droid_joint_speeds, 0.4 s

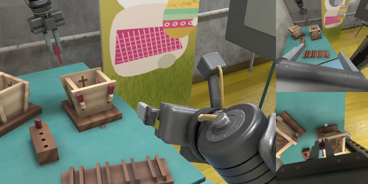R joints 105 41 -136 49 -80 35 -4, 550 -561 235, -16 3 -99, -98 -14 16, 18. L joints 64 47 -55 104 -59 36 -142, 480 128 340, -19 -91 -38, -92 30 -25, 110. Torso joints 778. Base. Camera 719 486 617, -37 -79 -48, -90 43 0

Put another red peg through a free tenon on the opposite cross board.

[-0.28, 0.06, 0.18, 0.05, 0.20, -0.15, 0.23, 1.00, 0.00, 0.00, 0.00, 0.01, 0.00, 0.00, 0.00, 0.00, 0.001, 0.000, 0.000, 0.000]
